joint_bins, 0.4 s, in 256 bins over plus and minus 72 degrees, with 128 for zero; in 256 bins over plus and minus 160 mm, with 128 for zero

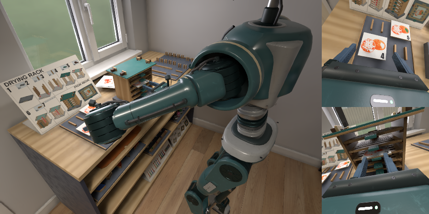R joints 34 14 -76 85 124 65 98, 560 -8 132, 100 4 0, 4 -100 0, 46. L joints 68 57 -103 93 9 -43 -84, 583 353 75, 77 14 -62, 18 -98 0, 106. Torso joints 479. Base. Camera -99 638 654, 52 -60 -60, -76 -64 -2

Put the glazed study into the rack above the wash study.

128 128 128 128 128 128 128 107 127 127 128 126 127 129 129 245 128 128 128 128
